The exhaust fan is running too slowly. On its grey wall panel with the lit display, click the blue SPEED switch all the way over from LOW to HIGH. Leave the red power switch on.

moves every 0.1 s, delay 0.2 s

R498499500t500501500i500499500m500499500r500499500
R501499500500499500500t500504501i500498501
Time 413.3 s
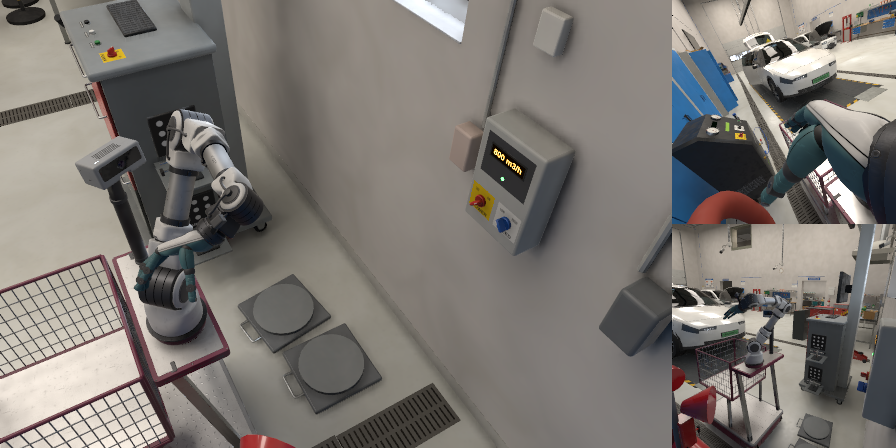C545 R417719420480564425403497523096t515488623i521606624m504606625r487607622e410702537

R505500499501496499500t500509502i500495501m500497500r500498500
R513502498503492499500t500501500i500499500m500498500
R522504496504487498500t500499500i500499500m500497500r500497500
R530506496504483498500t500497500i500501500r500498500
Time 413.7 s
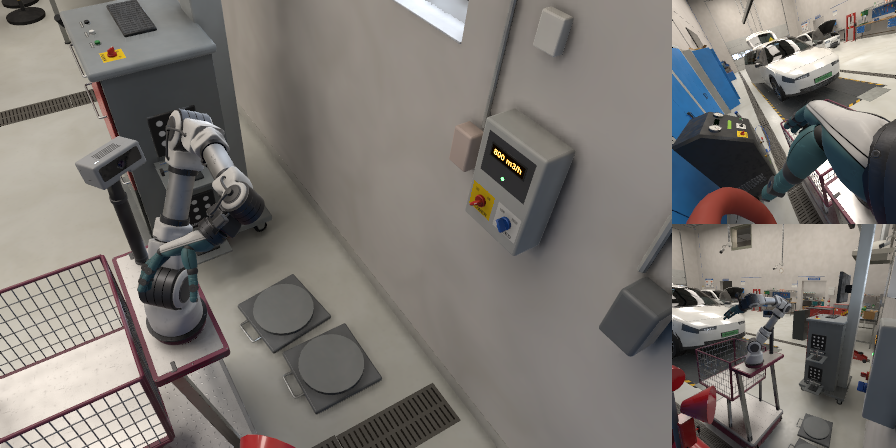C545 R420720420485565426402497518094t515494625i521601625m504604625r488605622e408702537

R534507496505480497500t500500501i500499500m500497500r500498500
R536507497505479497500
R537506498505479497500t500502500i500498500
R538505500505478497500t500504501i500497501r500498500
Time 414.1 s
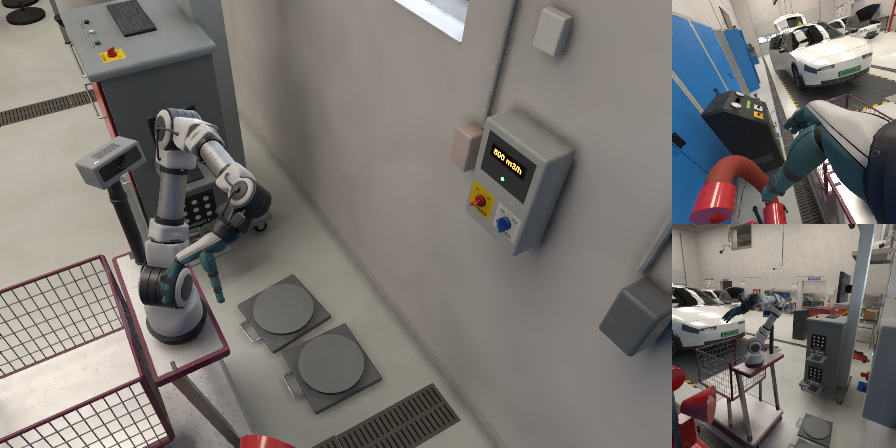C545 R437723418509571430401501488095t515492624i521601625m504601625r488602622e401698534

R537505501504478496500t500511502i500494501m500497500r500497500
R537506502504478496500t500503501i500496501m500498500
R537506503503479496500t500513502i500492501m500495500r500497500
R538505504503478496500t500497499i500501499m500498500
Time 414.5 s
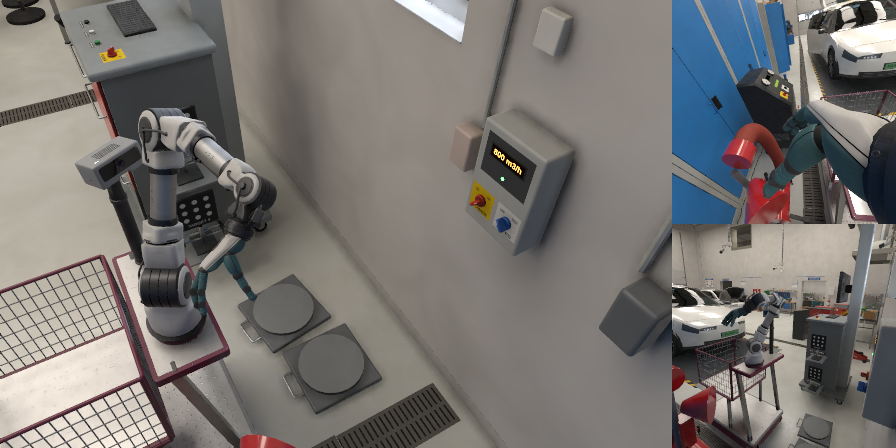C545 R452726419530573439408506462084t515499626i521596626m504599625r488600622e393695529

R537505505503478496500i500501499m500498500r500497500
R537505506503478496500t500494498i500503499m500499500
R538505507502478496500t500501500i500498500m500497500r500497500
R538505509502478495500t500513502i500491501m500494500
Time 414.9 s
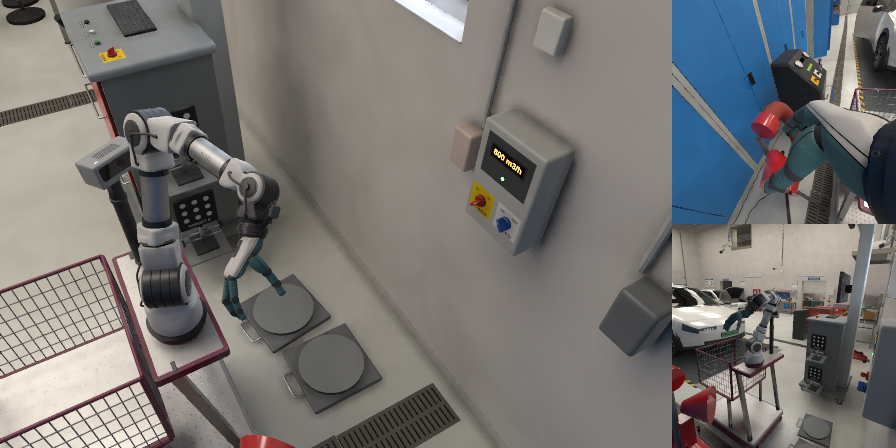C545 R469729421550574455424512436084t515497625i521596625m504596625r488597622e388692523

R538505510502478495500t500504500i500497500m500498500r500498500
R537504511502479495500t500512500i500493500m500497500
R537505511501479495500t500495498i500502499m499500500r500498500
R537505512501478494500t500497499i500499500m500498500
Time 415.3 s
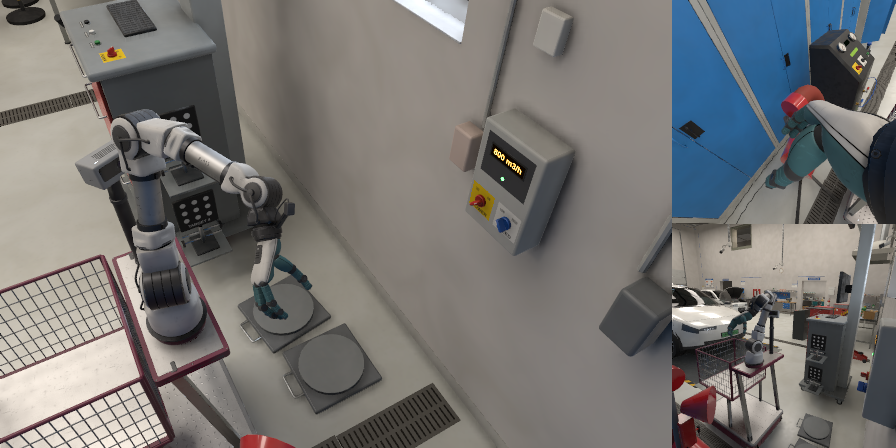C545 R486731426565571475448518417071t515506626i521590626m504592625r488594622e384688514

R537505514500478494500t500494499i500502500
R536505515500479494500t500499499r500498500
R537505517500479493500i500499500m500499500r500499500
R537505518500479493500t500503500m500499500r500497500
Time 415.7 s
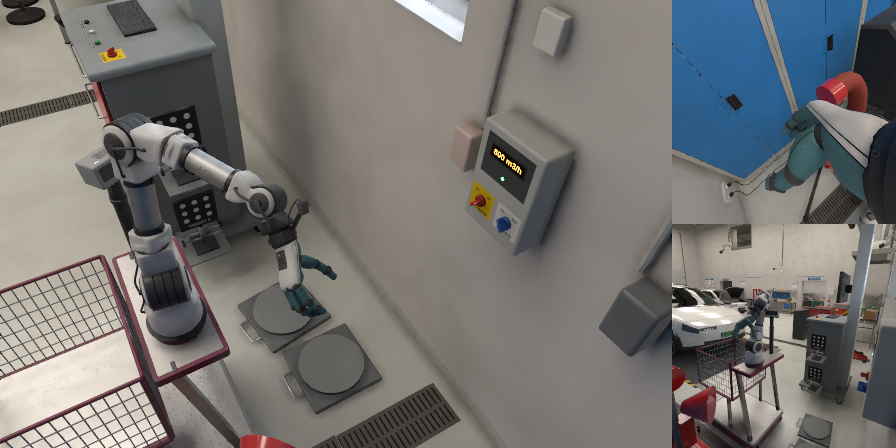C545 R502734432575566496477521405073t515503624i521590626m504591625r488593622e383686504

R536506519499479492500t500510501i500494500m500496500r500497500
R536506519498479491500t500505500i500499500m500499500r500497500
R536506521498480491500t500510500i500496500m500497500r500497500
R536506522497480491500t500497500i500501500
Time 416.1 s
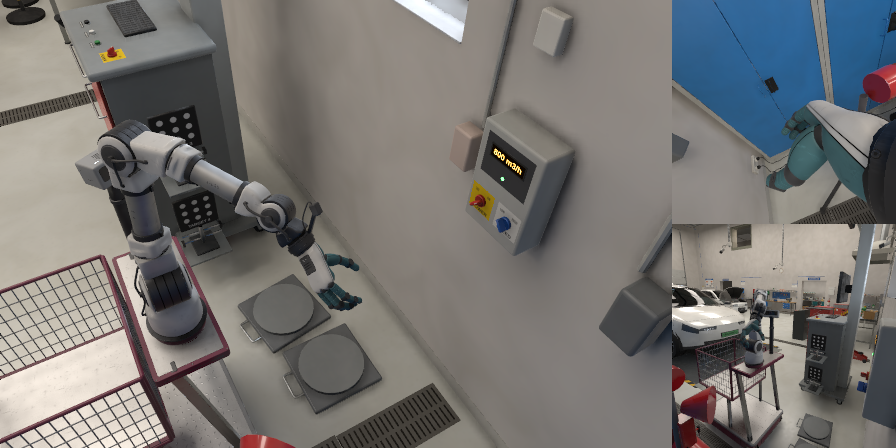C545 R519737441579558519508521403063t515510625i521586626m504588625r488589622e386683493

R537507523497480490500t500498500i500499500m500499500
R531506520497484490500m500498500r500498500
R523504516498488492500i500499500
R516502513498492494500
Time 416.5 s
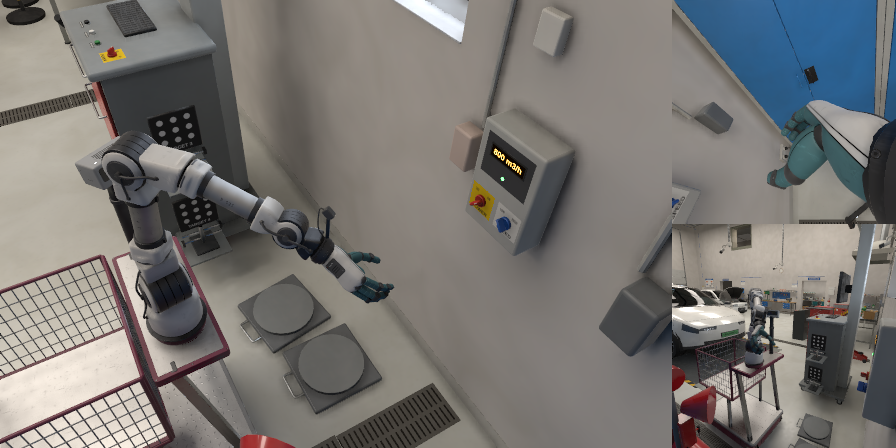C545 R535740451578548539538513408063t515509625i521586626m504586625r488587622e394683480

R514502511498493494500
R515503511498493494500t500501500i500499500m500499500r500498500
R522505516497491492500t500504500e521504478
R531507523495488488500t500501500m500499500e532508469
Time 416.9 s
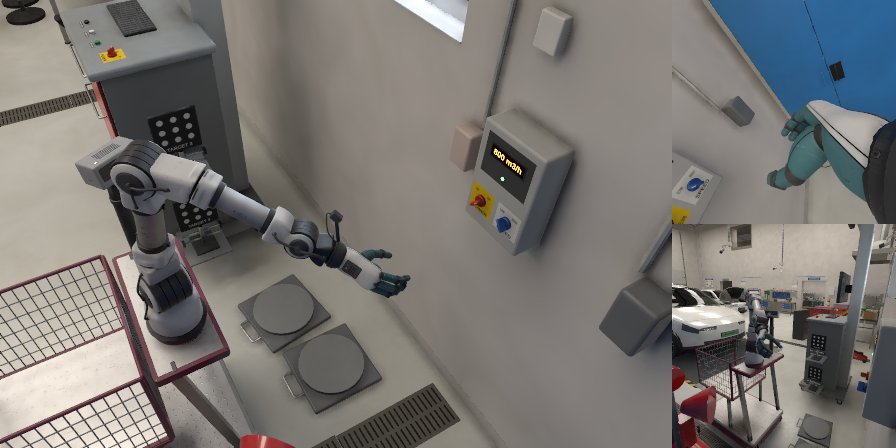C545 R541741455577544545547508412062t515509624i521585626m504585625r488586622e400684474

R538511526494487485500t500506500i500497500m500498500r500499500
R541513531493487484500t500501500i500499500m500499500
R542513531493490483500t500505500i500497500m500498500r500498500
R543515532492491481500t500500499i500499500r500499500
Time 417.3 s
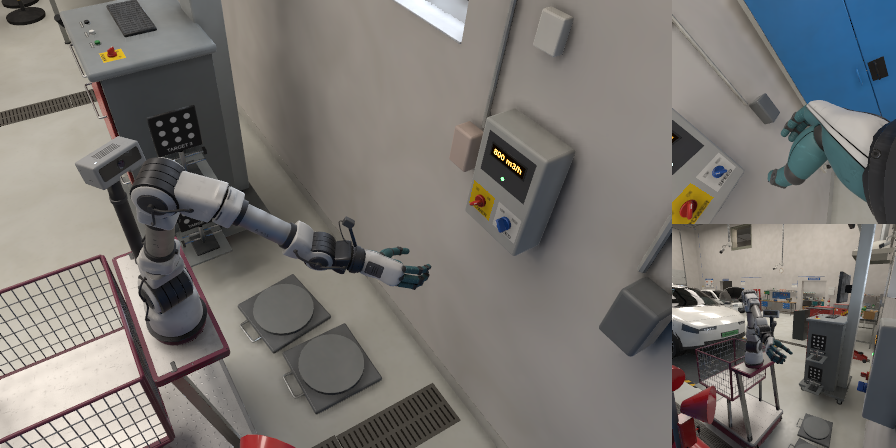C545 R556745466576534556562490422056t515513625i521583626m504584625r488584622e415688461

R543516533492493480500t500505500i500497500m500498500r500497500
R541516531492496480500t499500500i500499500r500499500
R541516532492498479500t500505500i500497500m500498500r500497500
R539515531492499479500t500499500i500499500r500499500
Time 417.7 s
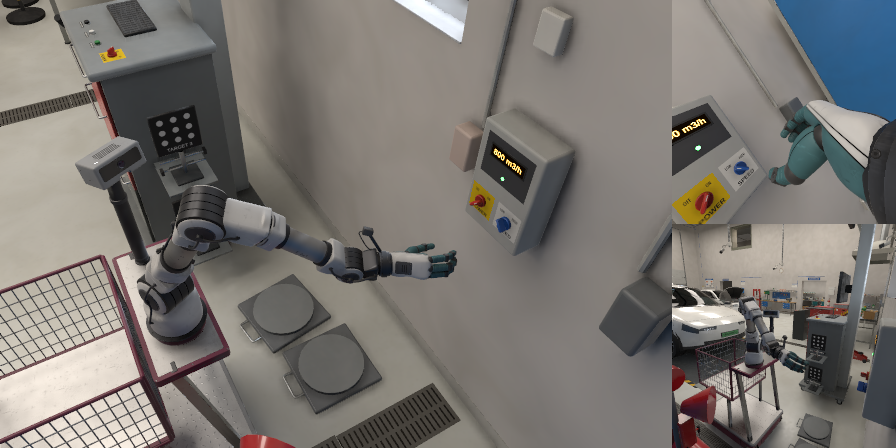C545 R575752479577521560563464431051t515516624i521581626m504582625r488582622e440701454

R536513529493500479500t501505500i500497500m500498500r500496500
R534511528494502479500t500499500i500499500r500499500
R527508523495503482500t500505500i500496500m500498500r500498500
R521506521496503484500t500498500i500499500m500498500
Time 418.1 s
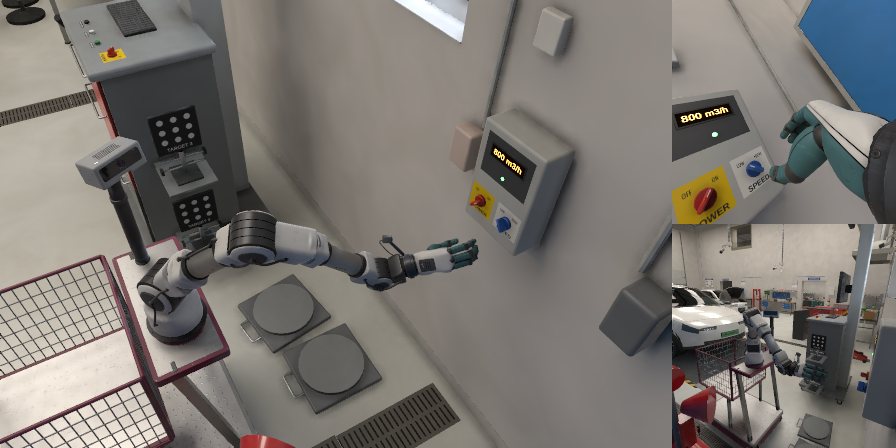C545 R591757491581504558549441436046t515518624i521579626m504580625r488579622e463719455

R513502514497502488500m500498500
R508500509498501492500
R503498504
hold
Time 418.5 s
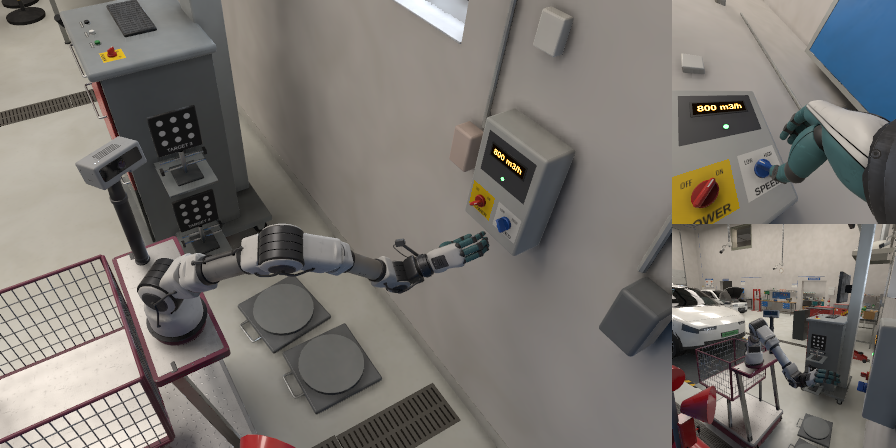C545 R598759497583493556535430438046t515517624i521578626m504578625r488578622e473730459

hold
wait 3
R498496500
R498495500
hold
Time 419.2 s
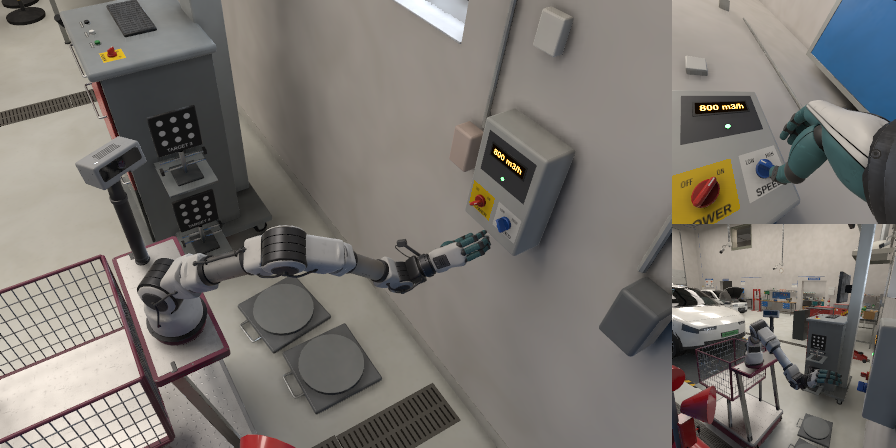C545 R598760497583492556535430438046t515517624i521578626m504578625r488578622e474731460

hold
hold
R502498503500500499500t500501500i500499500r499496500
R507497505t500509499i500494499m500497499r499494500
R513496510t500504500i500495500m500495500r500496500
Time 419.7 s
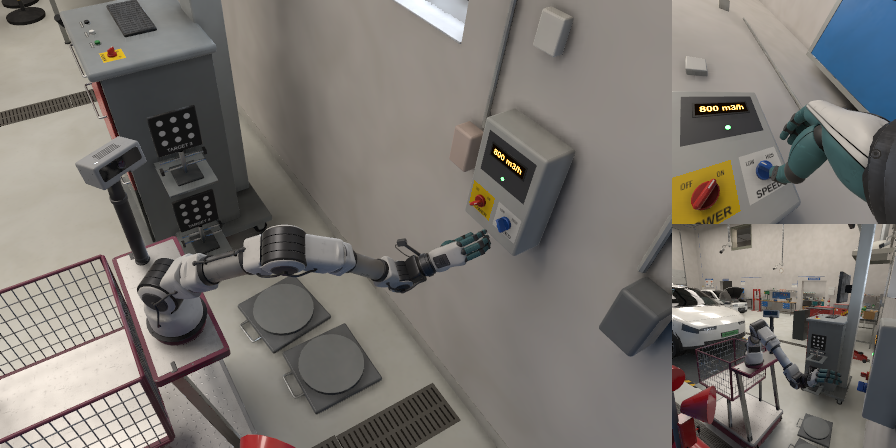C545 R598759497583492556535430438046t515517624i521578626m504578625r488578622e474731460

R517495514t500504500i500495500m500495500r500495500
R520496517t500502500i500496500m500496500r500496500
R520495516t500503500i500495500m500495500r500495500
R517496512t500503500i500495500m500495500r500495500
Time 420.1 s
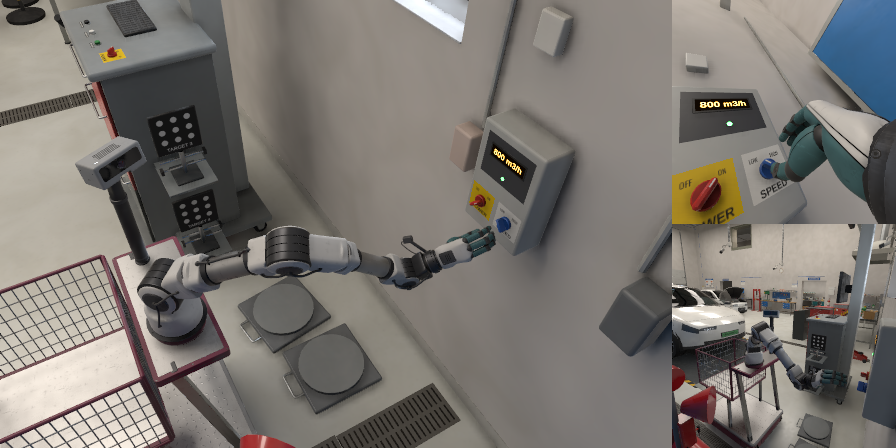C545 R605758502582491556534429438036t515522624i521572625m504573625r487572622e477736464

R514496510t500503500i500495500m500495500r500495500
R510498507t500503500i500495500m500495500r500496500
R506498506t500504500i500495500m500495500r500495500
R504498504t500498500i500495500m500495500r500496500
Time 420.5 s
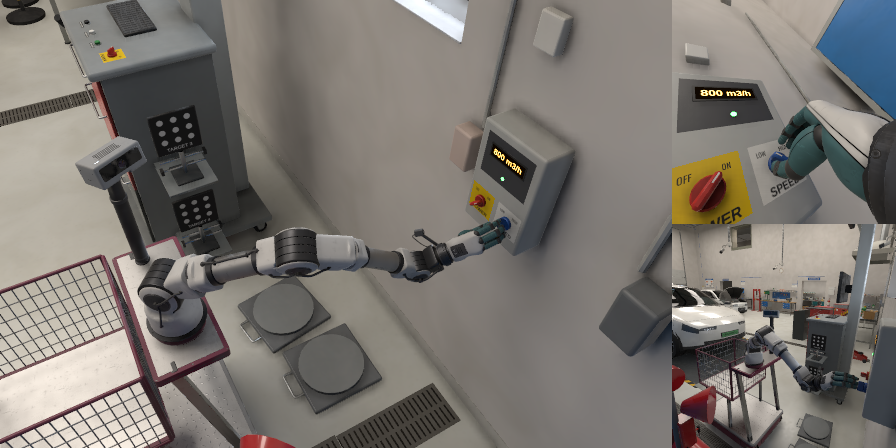C545 R612757506582491556534429438027t515525624i521566625m504567625r487566622e481741468

R502497502i500495500m500495500r500495500
R501498501i500495500m500495500r500495500
Ri500496500m500495500r500495500
R499498501502501501500t500507499i500496499m500499499r500497500
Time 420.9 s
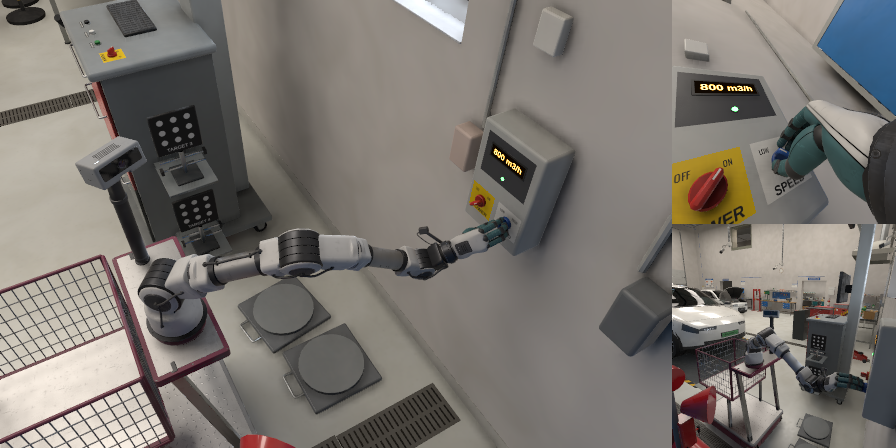C545 R614757508582491556534429438021t515525624i521560626m504561625r487561622e482743469

R498497501505501502500t502521495i500490496m500496498r500496500
R498497501510500505500t503534488i499483492m500493496r501495498
R499497500514500508500t504535483i499479489m500490495r501493497
R499497500517500510500t504530485r501492497
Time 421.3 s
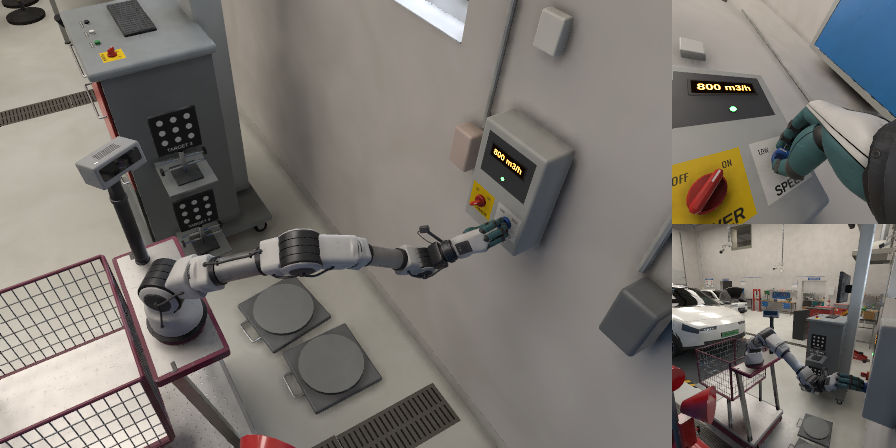C545 R615757508583490555535433434007t516535622i521555625m504557624r487557622e482742469

R499497499518500510500t505532484i499479490m501489496r501492497e497495494
R499498499518500510500
R499498500518500510500m501490496
R498497501517499510500t503529486i499480491m500492496
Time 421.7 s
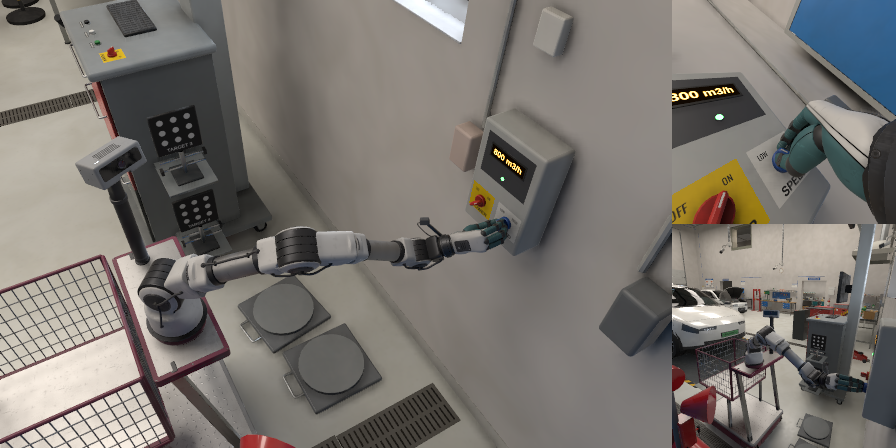C545 R615757507585489552543456421004t516536622i520555624m504556624r487556622e480740467

R498497501517499510500t503526488i498482492r500495498
R499497501518500510500t502524489i499483492m500493496
R499498501518500510500t502522491i499484493m500494497
R498497501518500510500t501520492i496487494r501495498
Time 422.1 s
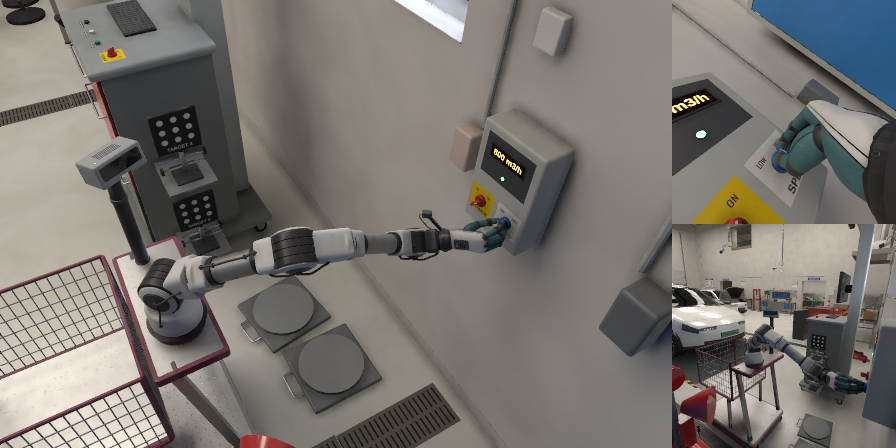C545 R616757506586488550547483414004t516536622i522554625m504556624r487556622e478737466

R499497501518500510500t502519492
R499498501518500511500t502518493m501494498
R499498501518499511500
R499498501518499510500
